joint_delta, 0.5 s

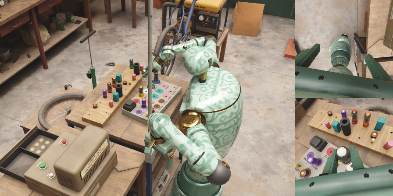R joints 119 86 -115 131 -119 48 10, 470 -295 199, 64 37 -67, 49 -87 -1, 28. L joints 84 126 -37 131 -118 153 -163, 152 451 334, 0 -1 -100, 90 -43 1, 110. Torso joints 347. Base. Camera -83 1302 1390, 24 -73 -64, -95 -31 0

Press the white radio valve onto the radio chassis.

R414508459486422391555474
